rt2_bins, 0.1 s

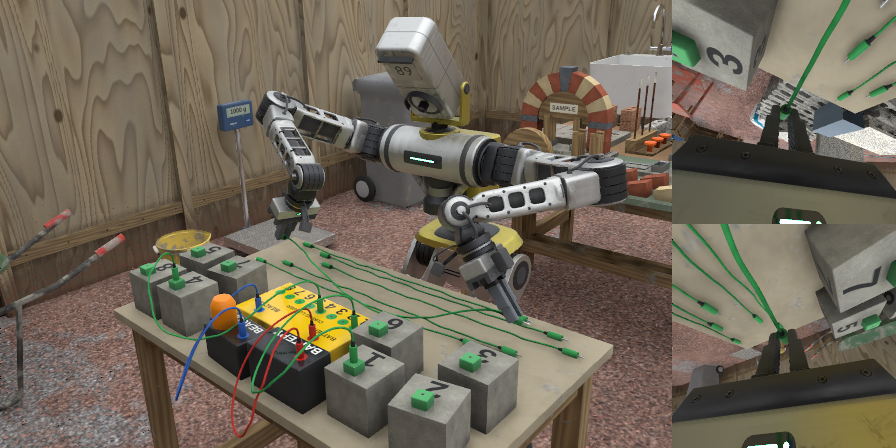R 410 -206 145, -4 -58 -81, 97 -21 10, 13. L 414 438 145, -3 58 -82, -98 -19 -10, 13. Base. Camera 1355 965 724, -65 -67 -35, -70 71 -5

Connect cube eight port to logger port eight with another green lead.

0 133 129 141 137 123 117 254 133 127 141 120 123 138 255 128 128 128
